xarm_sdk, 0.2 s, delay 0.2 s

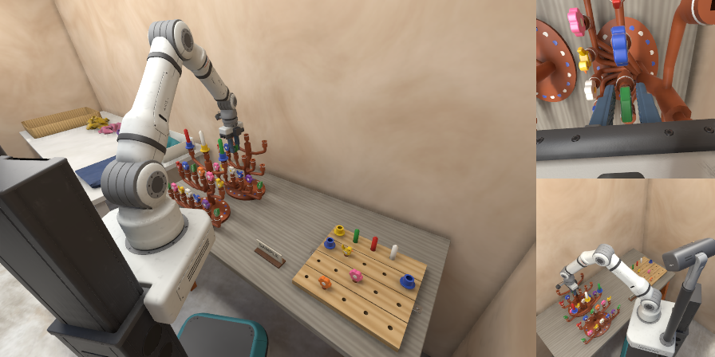R 634 -37 196, 1 0 -100, 89 -46 1, 26. Base. Camera -350 -426 667, 82 20 -53, 19 -98 -8
arm.set_servo_cartesian([633.9, -36.9, 196.5, 179.4, -0.1, 62.6])
arm.set_gripper_position(199)
base.move(0.0, 0.0, 0.0)

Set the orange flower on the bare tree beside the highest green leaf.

arm.set_servo_cartesian([633.4, -37.6, 208.2, 179.4, -0.2, 62.6])
arm.set_gripper_position(204)
